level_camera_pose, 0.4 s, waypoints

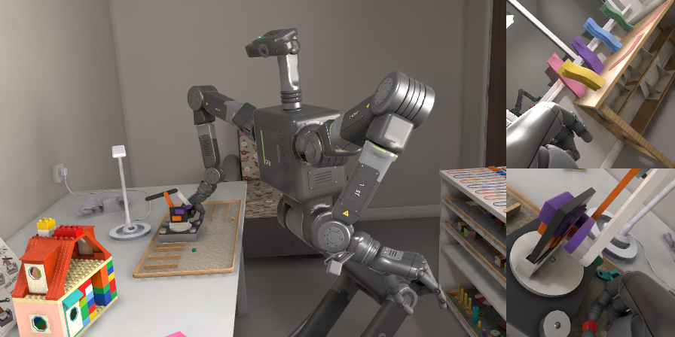R -287 677 1845, 0 100 0, -100 0 5, 3, tips 18 33 106, 19 58 108, 6 44 65, -10 41 58, -21 40 53. L 305 526 884, 44 89 -9, -76 42 49, 35, tips 15 -12 124, 15 -81 125, 7 -44 74, -10 -41 66, -22 -39 60. Base. Camera 696, -2 24 97, 100 7 0
R428669711500600500400500505003t500500500i500500500m500500500r500500500l500500500 L576632471544589491424542549035t500500500i500500500m500500500r500500500l500500500 B500500500

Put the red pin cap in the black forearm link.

R428667711500600500400500505000t500503497i501494497m500501498r499501498l500501498 Lm499500499
